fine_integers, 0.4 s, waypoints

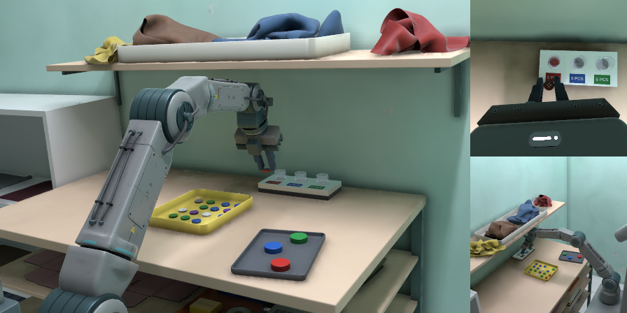R 778 52 78, 49 5 -87, 10 -99 0, 22. Base. Camera -459 -610 451, 83 51 -24, 51 -86 -6
77823,5225,7794,-30068,-1545,-7875,2156,0,0,0

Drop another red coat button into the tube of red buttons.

83586,4186,6738,-30138,-1117,-7986,1954,-16,0,2
